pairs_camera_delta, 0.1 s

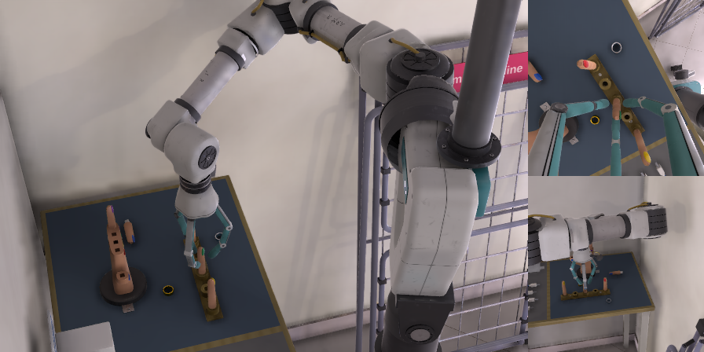R -131 164 1719, -1 73 68, 69 49 -53, 29, tips 0 -21 199, 18 10 199, -18 10 199. Base. Camera 1357, 0 -73 -68

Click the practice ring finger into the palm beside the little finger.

position x=+1 y=+1 z=-1 rotation rx=+0.0 ry=+0.1 rz=-0.1 grip=-7 thumb thumb_x=+0 thumb_y=+4 thumb_z=+0 index index_x=-3 index_y=-2 index_z=+0 middle middle_x=+4 middle_y=-2 middle_z=+0 | base forward=+0 left=+0 turn_left=+0.0
